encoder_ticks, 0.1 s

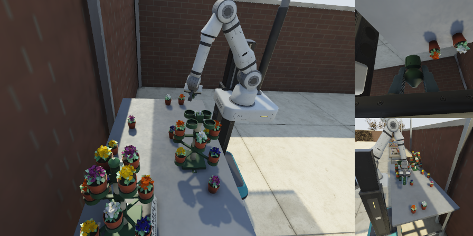R joints 86 30 140 -63 49 -14, -71 -297 946, -69 17 -71, -24 -97 0, 30. Torso joints 561. Base. Camera 1070 -534 1506, -83 10 -55, 8 99 7
3029,2384,3639,1330,2607,1893,30,561,0,0,2048

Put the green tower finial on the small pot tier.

2922,2337,3642,1392,2635,1850,0,561,0,0,2048
